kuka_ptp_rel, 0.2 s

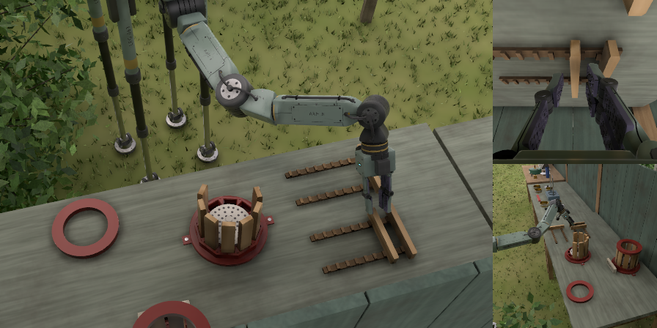R joints 14 83 -62 57 39 -89 52, 1009 73 873, 54 -19 -82, 34 94 0, 30. Torso joints 574. Base. Camera 1361 -658 2058, -44 37 -82, 59 81 5

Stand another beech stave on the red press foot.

PTP_REL {A1 0.26, A2 -1.15, A3 -0.34, A4 0.54, A5 -0.59, A6 0.64, A7 0.43}
